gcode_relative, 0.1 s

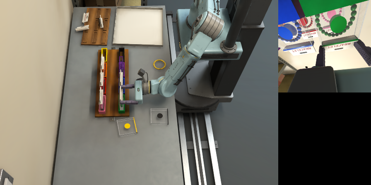R 490 479 110, 100 0 -1, 0 100 0, 69. Base. Camera 440 1237 1281, -2 -53 -85, -100 3 0

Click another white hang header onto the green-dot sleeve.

G91 G1 X-0.4 Y0.3 Z-1.7 A0.0 B0.0 C0.0 S59.3
